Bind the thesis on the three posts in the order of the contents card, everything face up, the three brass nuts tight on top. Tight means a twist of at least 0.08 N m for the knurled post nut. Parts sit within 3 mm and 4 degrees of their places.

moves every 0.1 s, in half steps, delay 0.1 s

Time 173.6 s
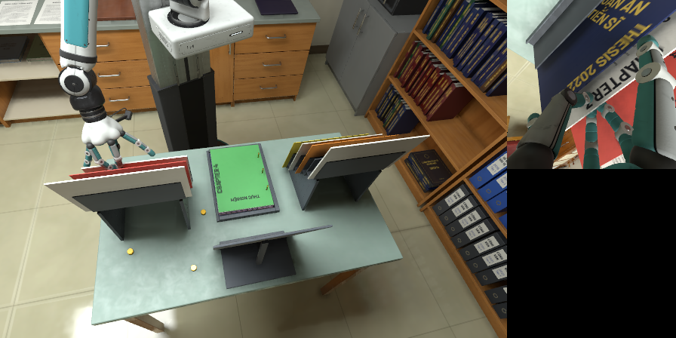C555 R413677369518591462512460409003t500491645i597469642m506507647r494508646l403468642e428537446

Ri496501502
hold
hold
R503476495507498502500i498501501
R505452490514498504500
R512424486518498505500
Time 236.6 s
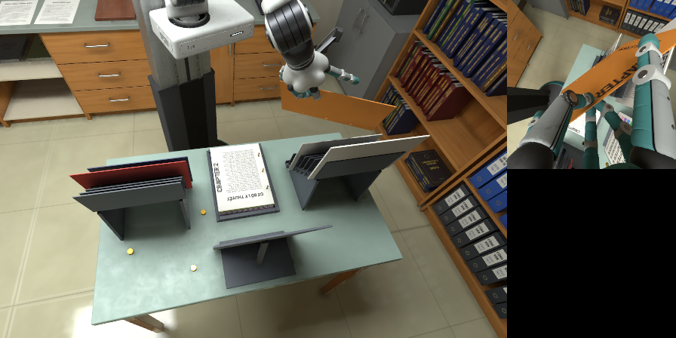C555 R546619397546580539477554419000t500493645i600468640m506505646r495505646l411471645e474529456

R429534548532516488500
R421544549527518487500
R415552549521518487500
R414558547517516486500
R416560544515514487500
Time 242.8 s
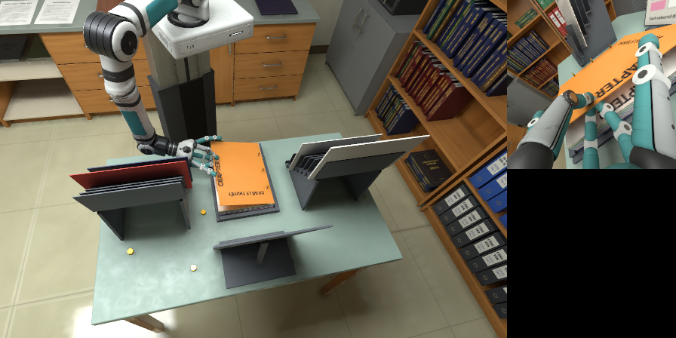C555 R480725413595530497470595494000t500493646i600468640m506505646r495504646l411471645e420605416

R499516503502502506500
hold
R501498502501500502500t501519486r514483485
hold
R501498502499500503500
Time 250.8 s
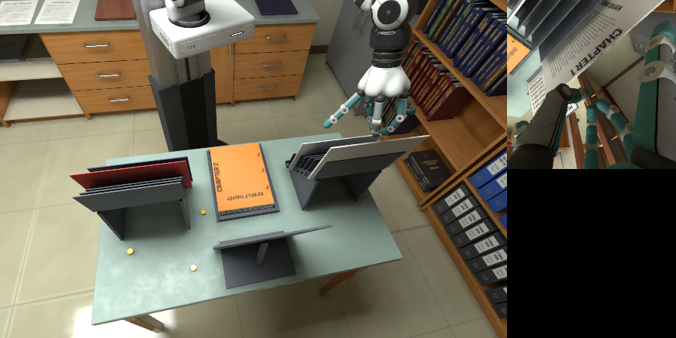C555 R585621366518591463512460409018t500483647i611464631m510513646r490514647l387464629e499541456

R494552513
R495546510
R494538508
R494532508
R496524506
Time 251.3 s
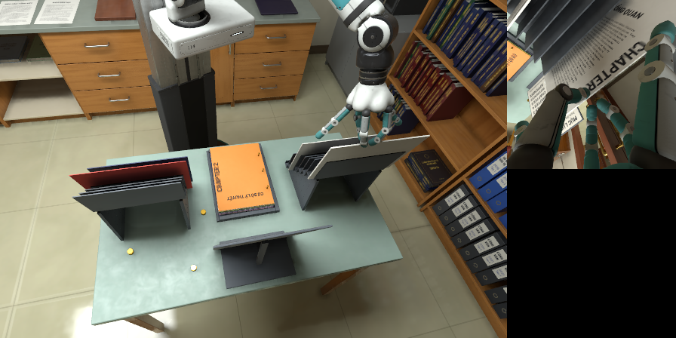C555 R584635369518591462512460409018t500483647i611464631m510513646r490514647l387464629e501542456

R496520506
R495510504
hold
R496496501
Rt500502500i502499498m499499500r501497499
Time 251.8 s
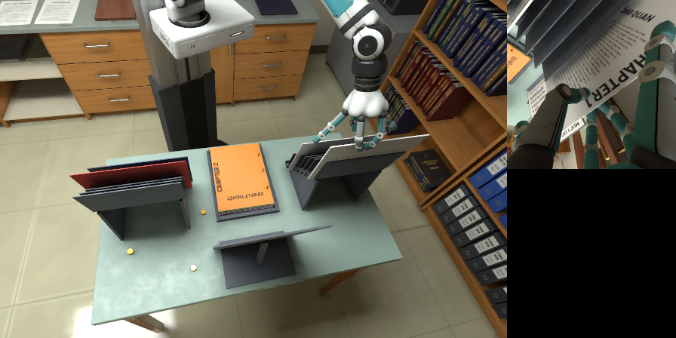C555 R584639370518591462512460409019t500483647i611464631m510514646r490514647l387464629e501542456

Rt500505500m497496500r503495499
Rt500505500
Rt500505500m497496500r503496500
Rt500505500m497496500r503496500
Rm497496500r503496500
Rt500505497m497496497r503496497
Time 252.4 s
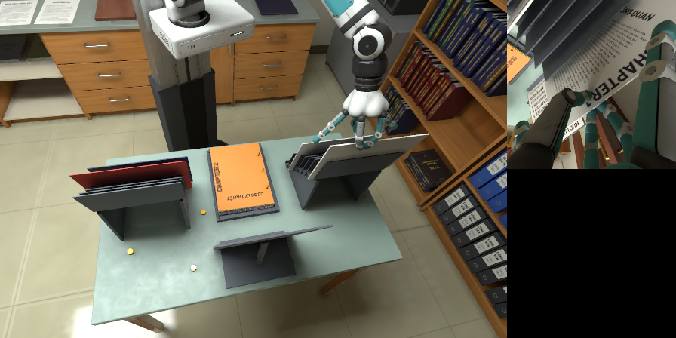C555 R584639370518591462512460409008t500489647i611464631m508510647r493510647l387464629e501542456

Rt500513492i499500501m492490492r508490492l502501502
Rt500520485i496501503m488484486r512484486l505502505
Rt500522484i494502505m487483486r513483486l507502506
Ri494502505l507502506
Rt500520486i494502505r512483486l506502505
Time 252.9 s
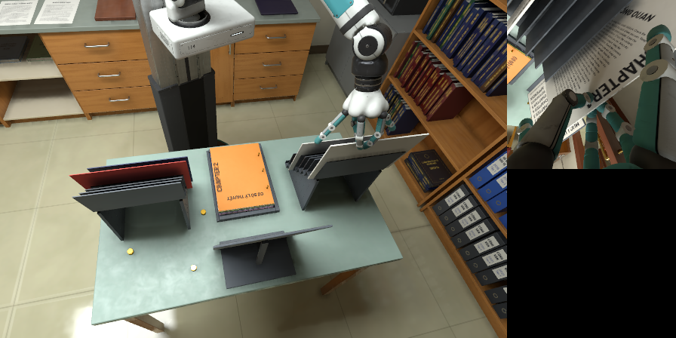C555 R584639370518591463512460409003t500492645i606465635m506508646r494508646l393465634e501542456

Ri494502505l506502505
Rm487483486
hold
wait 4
R496494499
hold
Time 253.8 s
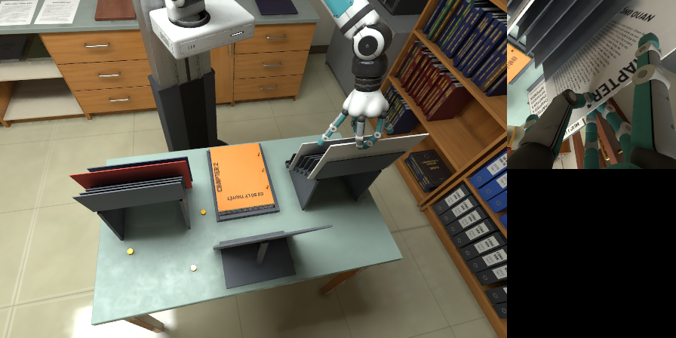C555 R584639370518591463512460409003t500492645i600467640m506508646r494508646l399467640e501542456

R496496501
hold
R497486499503500501500
R499464492511498503500
R493446485516498503500
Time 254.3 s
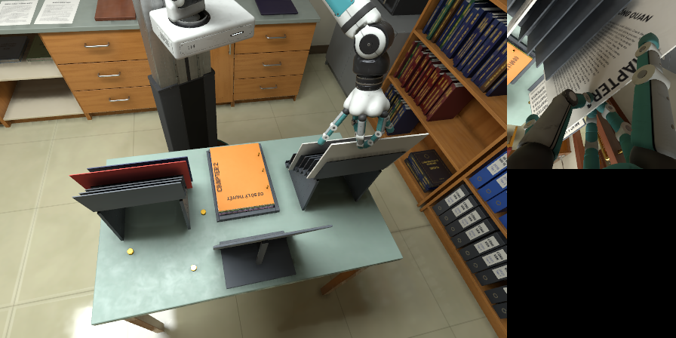C555 R584636369517592466513464408002t500492645i600467640m506508646r494508646l399467640e501543455

R482436483520498502500
R458442480515498501500
R429456477509498501500t500519487m486484486l501500501
R406470476
R393478474
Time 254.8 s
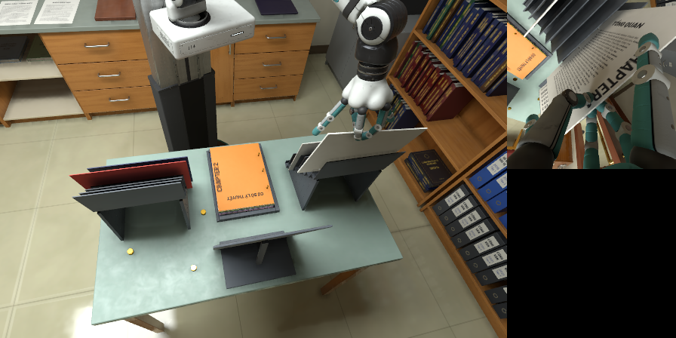C555 R573625364516596477515475404002t500492645i600467640m506507646r495507646l400467640e497542452

R387484476
R387490476
R387492476
R387494476
R385494476
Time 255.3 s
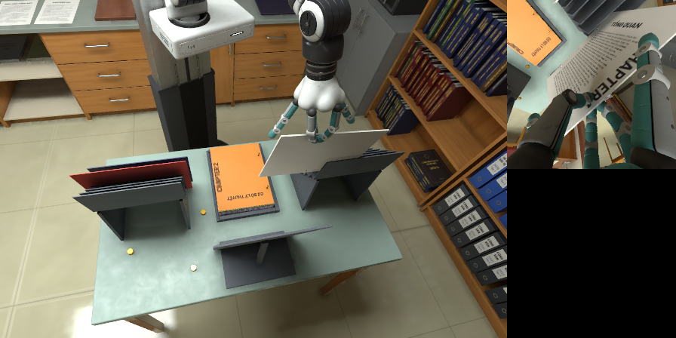C555 R541622357516596477515475404002t500492645i600467640m506507646r495507646l402468641e480531455

R385494476
R388496478500502500500
R393498480m485486486r512484487
R409504492506506498500
R432516512511512496500
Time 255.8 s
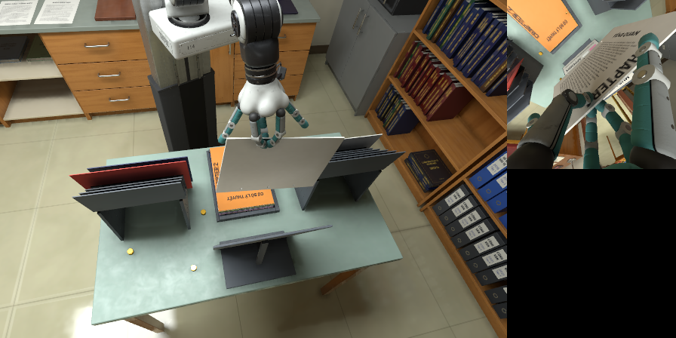C555 R512622352517596478513476404000t500491646i600467640m506506645r495506645l402468641e469528456

R453528530519516494500t500520486r512487488
R469536546525520492500
R475542552526524489500m488486488
R474546555529526491500
R469546554529526491500
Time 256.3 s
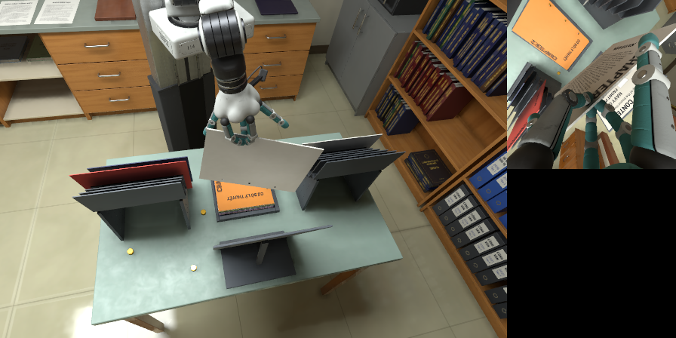C555 R503633364522598496492497400000t500491646i600467640m506506645r495506645l402468641e465527455

R469548552529524491500
R468548550528524489500r511488489
R468550550530526488500
R468550550530526488500
R467550548527524487500
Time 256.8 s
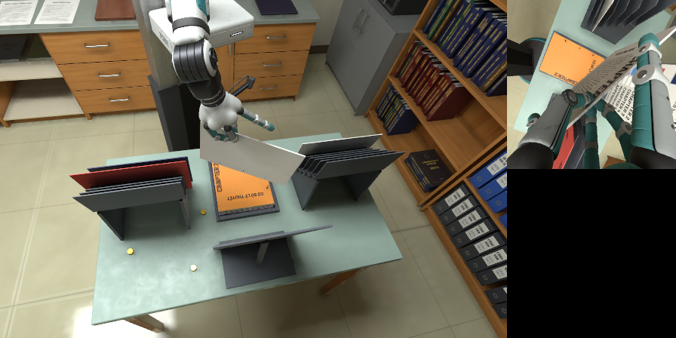C555 R496647378532593515470525408000t500491646i600467640m506505645r495506645l402468641e462529451

R467550548524524484500
R469548546524526482500m487486487r510489490
R470548543524526482500
R469550542523526480500m487485487r511486489
R469550542520526479500m488486488
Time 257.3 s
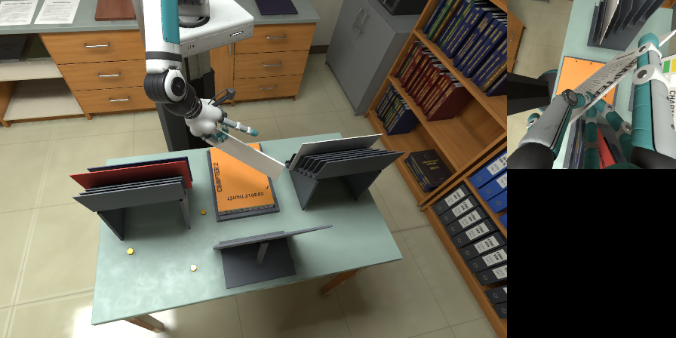C555 R488660390552582525456550425000t500491646i600467640m506506645r495506645l402468641e455534444

R469550542518526477500
R471550541517526475500r511486488
R471550539515526476500
R472550536513526475500
R474550538512526473500
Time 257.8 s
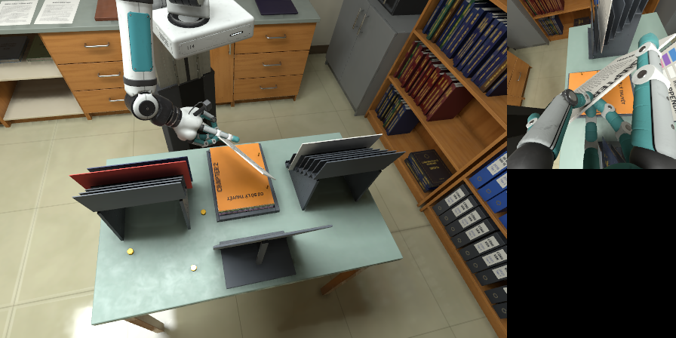C555 R482674400574564520454570446000t500491646i600467640m506506645r495505645l402468641e443544434

R474550538512526473500
R474550538513528475500
R476552535513528475500
R478554537510528474500
R480556536510528474500
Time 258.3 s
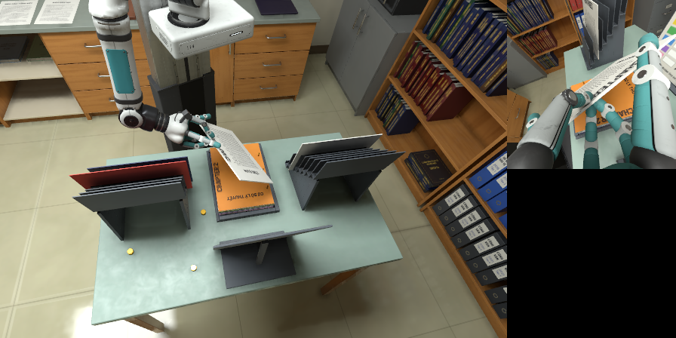C555 R476688409590543505461586466000t500491646i600467640m506505645r495505645l402468641e426562425

R480556536511528475500
R480556534511528475500
R481556533511528475500
R485550530510524478500
R488536523508518485500
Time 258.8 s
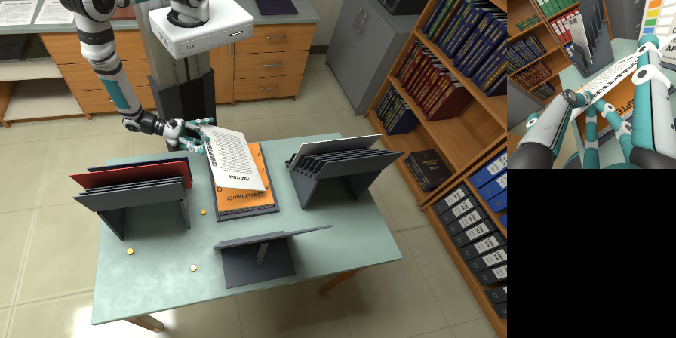C555 R471703417596522484475595483001t500490646i600467640m506505645r495505645l402468641e409587424

R494522515503510491500
R498508507501504496500
hold
hold
hold
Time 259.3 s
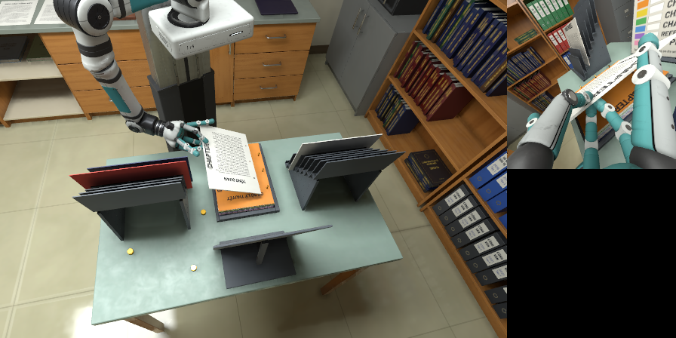C555 R470706418596519480478597487001t500490647i600467640m506505645r496505645l402468641e405592425

hold
hold
R505500503
hold
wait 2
R513496494
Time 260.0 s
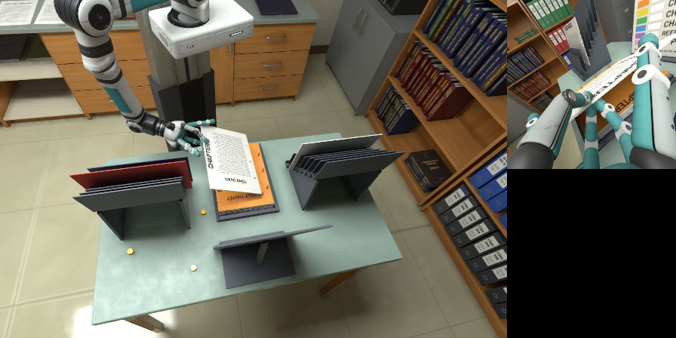C555 R471706418596519480478597487001t500490647i600467640m506505645r496505645l402468641e406593424

R526494483499502498500
R538494475
R543494476499502498500
R539496485
R533498498
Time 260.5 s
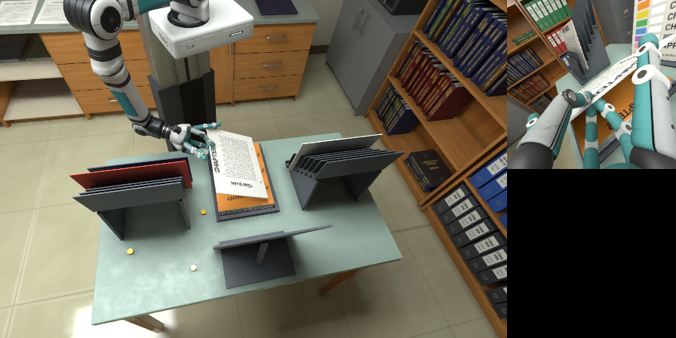C555 R479705413596519479478597487001t500490647i600467640m506505645r496505645l402468641e416592419

R518498505
R506498504
hold
hold
R503504501497502499500
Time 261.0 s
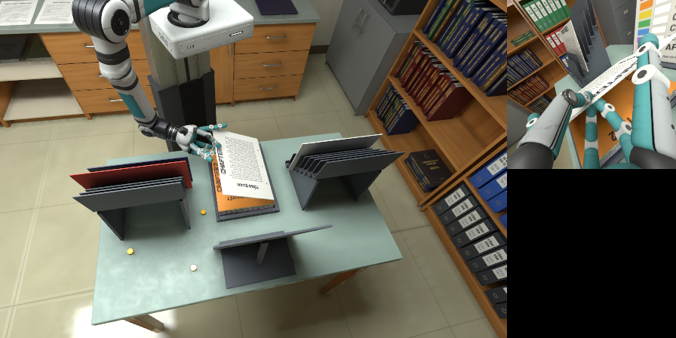C555 R482705413596519479478597487001t500490647i600467640m506505645r496505645l402468641e418592418

R504512501
R505512503
R503508503
R501506504
R501504504
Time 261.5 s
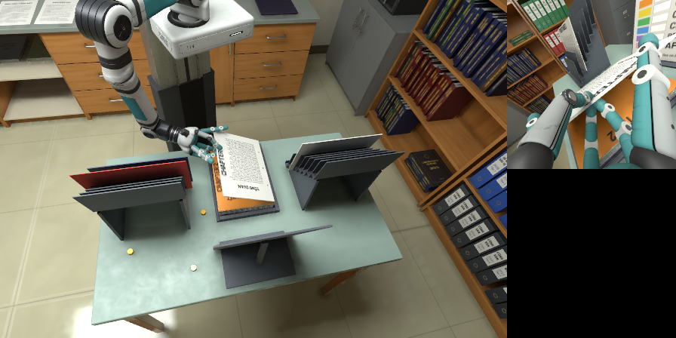C555 R483708413596518478478597486001t500490647i600467640m506505645r495505645l402468641e419596417

R503504503
R503504503501500497500
R501506502
R501506502
R498512501503500501500
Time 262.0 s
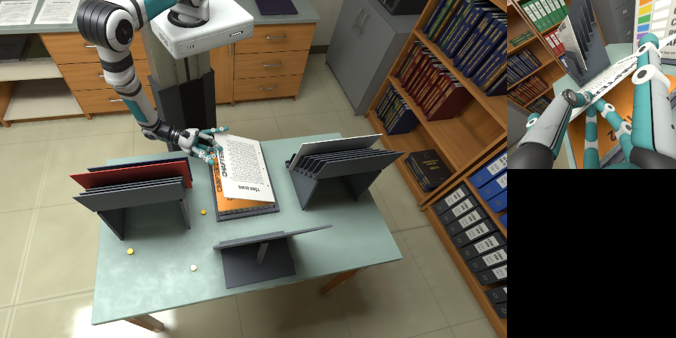C555 R483710413596518478479597487001t500490647i600467640m506505645r496505645l402468641e419598417

R494518502505500503500
R494524502505502503500
R494526500505502503500
R494528500508500504500
R494530502508500504500
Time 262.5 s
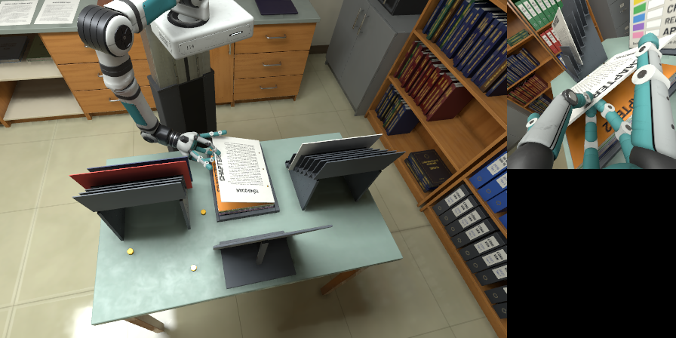C555 R481716412595521478477597492000t500491646i600467640m506505645r495505645l402468641e418601417

R494534502509502508500
R496536501510504511500t500520486
R498536501510504511500
R499532503509502510500
R499518503t500518488m488484487r512485487
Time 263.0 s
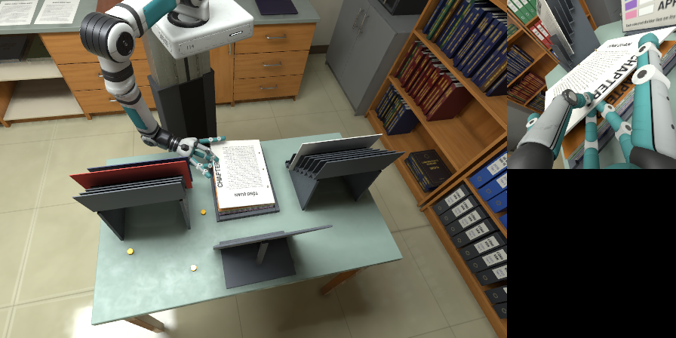C555 R479726412593530479469595502001t500492646i600467640m506507646r495506645l402468641e417606417

hold
hold
hold
R503498501501500508500
R503498501503500516500
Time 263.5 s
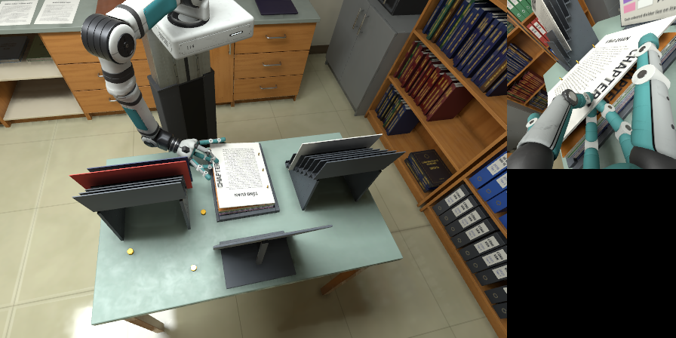C555 R480727412592533479467594503001t500492646i600467640m506506646r495506645l402468641e418605417

R503496501504502520500m487484486r512484486
R501496502504502520500
R501498502504500520500
R503498501505500522500
R503496501504500520500t500517490m487483485r512483485
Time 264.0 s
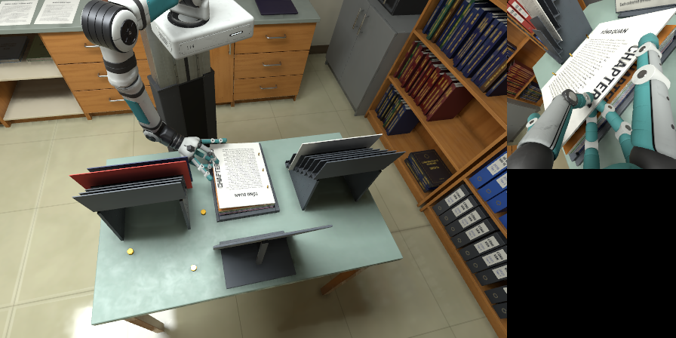C555 R480727412584550480450587507001t500492645i600467640m506507646r495507646l402468641e423595415

R503498501504500518500t500512493m490487489r509486489
R501500502504500511500t500504498m496495497r503495497l499500500
Rt500499500m500499500r500499500
Rm500499499r500499499
Rt500498500m500499499r500499499
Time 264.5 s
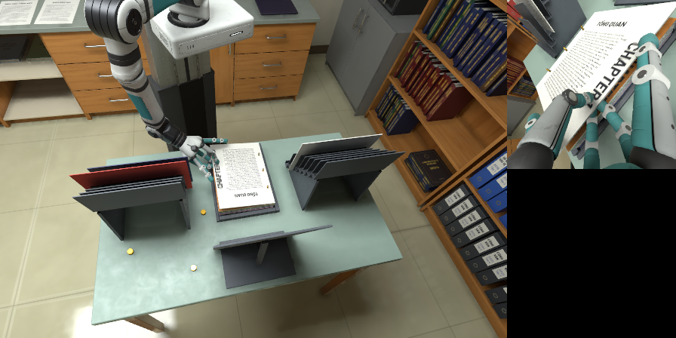C555 R480728412580557482444582509006t500491646i600467640m508510648r494510647l402468641e426590415

Rm500499499l501500501
Rt500496500m501501498r499501498
Rt500493500i504499497m503503498r497503498l496498497
Rt500492501i506498495m503504499r496504499l493498494
Rt500496501i509497492m503504500r496504500l494498496
Ri508498494m501502501r496504501l489497491
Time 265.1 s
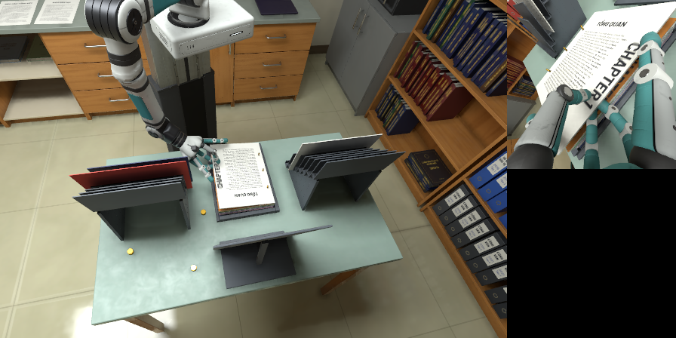C555 R480728412580557482443582509016t500483646i603466637m510513646r492512645l400467640e427590415

Ri507498494r496504502l491497492
Ri505499496r496504502l494498495
Ri503499497m499499500l495499495
Rr497505502
R497500505r497505503
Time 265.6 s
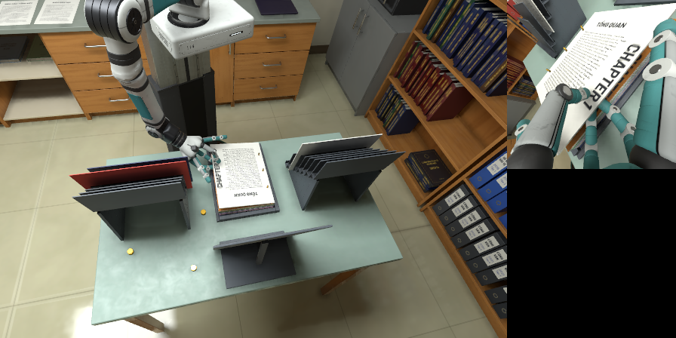C555 R480727412580557482443582509018t500483647i612464630m511514647r490513645l389464631e427590415

R484498509l496499496
R470498516l496498496
R460496519r498503502
R458494520
R470478516r500499500l497499497
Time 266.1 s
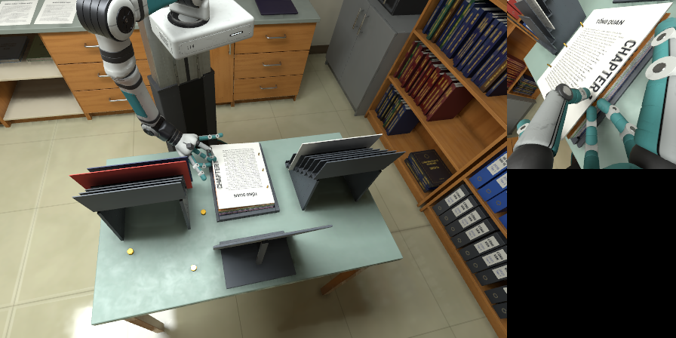C555 R473727415580557482443582509021t500483647i613463629m510514647r487518648l389464631e418590418

R485462511498498501500r502497499
R492454507495494504500r503496498
R490452503490490508500
R484446497483484512500
R479442492480478515500
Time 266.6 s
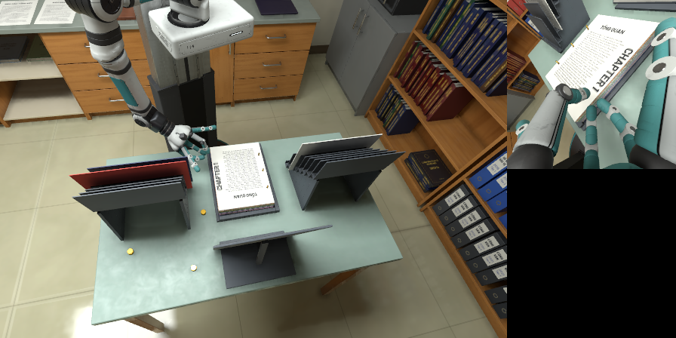C555 R469718417579559482441581504019t500483647i613463629m510514647r489515647l389464631e416580422

R475440489478476516500
R472440486478476516500
R470440480476474516500
R471440476476474518500
R470442472478476518500
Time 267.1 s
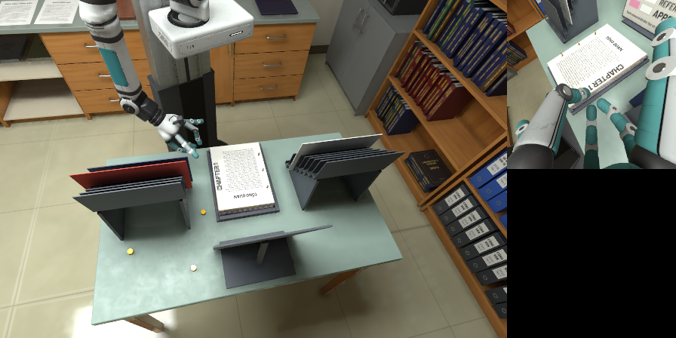C555 R461701412572568486431567471018t500483647i613463629m510514647r490514647l389464631e421555432

R469444468478476518500
R469446464478476518500
R468448460478476518500
R467448456478474518500
R466448454478474518500
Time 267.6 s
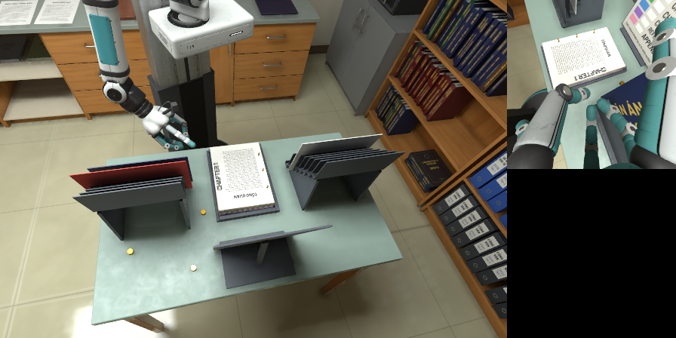C555 R452688404564576486431548446018t500483647i613463629m510514647r490514647l389464631e426543440

R468450454476476518500
R468450454478476518500
R466450452479476519500
R465450450479476519500
R465450450479476519500
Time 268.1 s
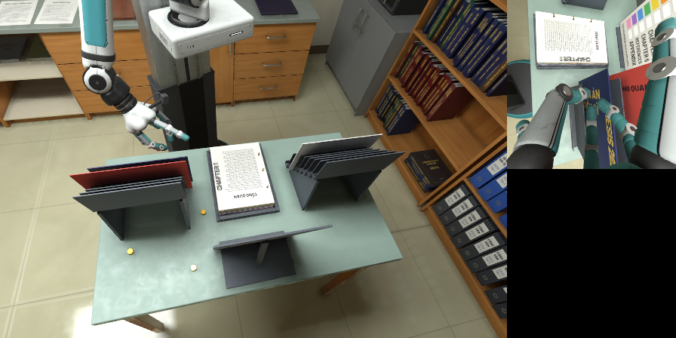C555 R442674389552584483442521421018t500483647i613463629m510514647r490514647l389464631e432534449

R465452450479474519500
R467452452479474519500
R467452452479476519500
R467450450479476519500
R467452450479474519500
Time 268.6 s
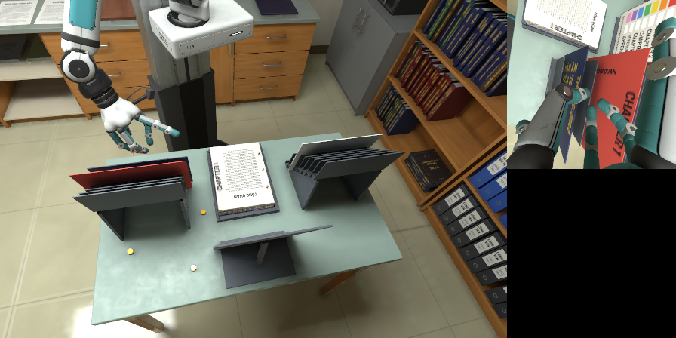C555 R432661375541589478461495408018t500483647i613463629m510514647r490514647l389464631e434530453

R465452450479474519500
R465452450481476519500
R465452450481476519500
R467452452480474521500
R467452452480476521500
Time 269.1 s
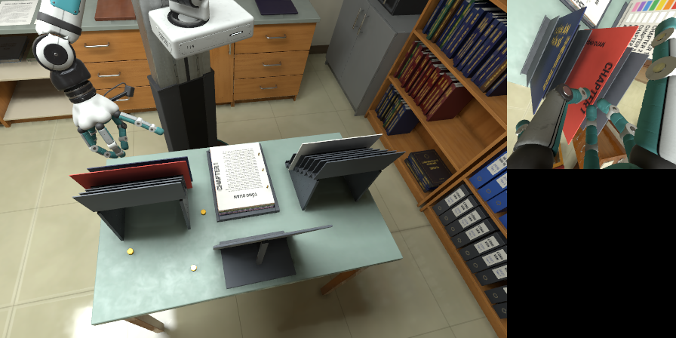C555 R422648361531590470487473405018t500483647i613463629m510514647r490514647l389464631e435529454

R470456453483478518500
R476466464486482515500
R482476476489486510500
R491484490
R497494499
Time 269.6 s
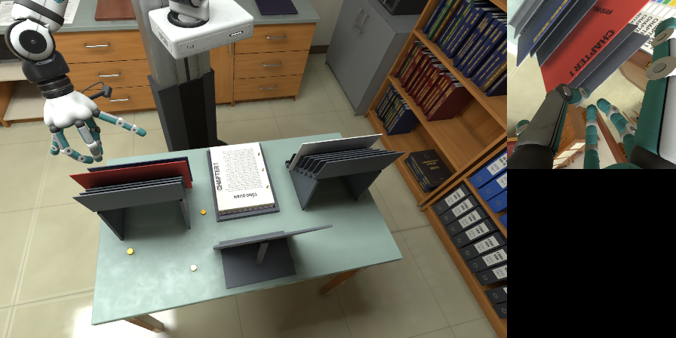C555 R416640351524590463507460408018t500483647i613463629m510514647r490514647l389464631e435530454

hold
hold
R501516508501500502500
R500534513
R500550513
